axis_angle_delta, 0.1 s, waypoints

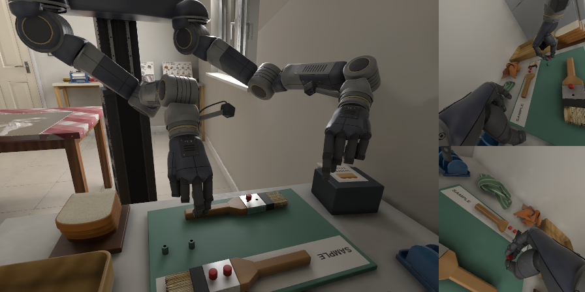R 549 -14 79, 0 0 -100, 96 -26 0, 5, tips 15 36 124, 24 55 126, 6 56 124, -10 41 57, -22 41 52. L 656 234 139, 9 -19 -98, -42 89 -21, 51, tips 15 -1 124, 15 -92 126, 6 -43 74, -10 -40 66, -21 -39 60. Base. Camera 909 -197 355, -79 50 -35, 53 85 1

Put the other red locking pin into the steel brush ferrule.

right position: -0.1 2.7 0.0; rotation: 0.58 0.09 0.81 0.4; gripper: 0.0; thumb: 0.2 1.5 -0.5; index: -0.2 -1.0 -0.4; middle: 0.0 -0.5 -0.2; ring: 0.0 0.1 -0.1; little: 0.0 0.1 -0.1
left position: 0.0 -0.1 -0.1; rotation: 0.47 0.49 0.74 0.5; gripper: 5.1; thumb: 0.0 0.1 0.0; index: 0.0 0.0 0.0; middle: 0.0 0.0 -0.1; ring: 0.0 0.0 0.0; little: -0.1 0.0 0.0
base: 0.0 0.0 0.0
